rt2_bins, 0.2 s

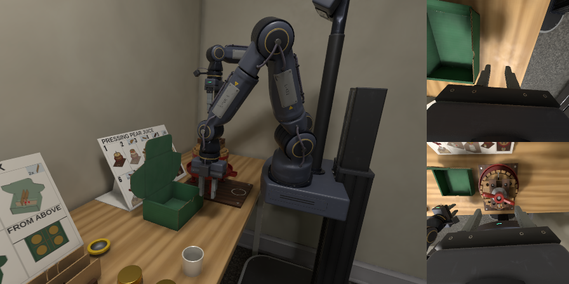R 425 58 392, 0 1 -100, 5 -100 -1, 75. L 315 336 123, -1 1 -100, -100 -2 1, 32. Base. Camera 50 987 482, 35 -90 -24, -93 -38 6

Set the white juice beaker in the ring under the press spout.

0 128 128 128 129 128 128 82 128 128 128 129 128 128 180 118 152 128
